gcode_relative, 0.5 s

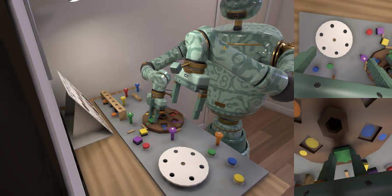R 500 -182 51, 26 -6 -96, 19 98 -1, 31. L 591 73 255, 22 -7 -97, -31 -95 0, 110. Base. Camera 1019 376 550, -59 -67 -45, -73 68 -5

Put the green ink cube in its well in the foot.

T1 G91 G1 X-0.2 Y0.1 Z0.4 A0.0 B0.0 C0.0 S45.8
